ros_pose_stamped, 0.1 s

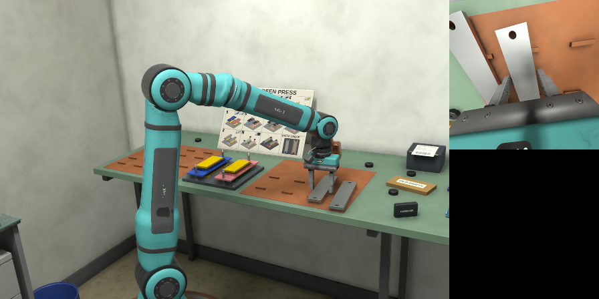R 413 -482 22, 0 0 -100, 24 97 0, 55. Base. Camera -1101 -532 683, 92 23 -32, 22 -97 -7
pose: {position: {x: 0.4130, y: -0.4821, z: 0.0222}, orientation: {x: -0.123, y: -0.992, z: -0.002, w: 0.001}}
gripper: {position: 0.0553}
base: {forward: 0.0000, left: 0.0000, turn_left: 0.000}

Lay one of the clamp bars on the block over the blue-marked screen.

pose: {position: {x: 0.4131, y: -0.4820, z: 0.0218}, orientation: {x: -0.123, y: -0.992, z: -0.002, w: 0.001}}
gripper: {position: 0.0390}
base: {forward: -0.0001, left: 0.0000, turn_left: 0.000}
